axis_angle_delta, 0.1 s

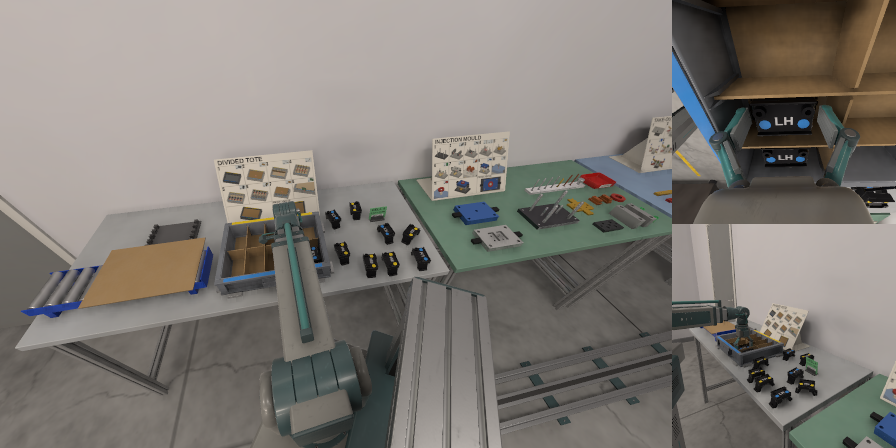R 322 -405 47, 0 0 -100, 51 -86 0, 84. Base. Camera -19 93 799, 23 -67 -70, -95 -32 0

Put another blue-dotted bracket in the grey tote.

position: 0.0 0.0 1.7; rotation: -0.90 -0.41 -0.13 0.1
base: 0.0 0.0 0.0
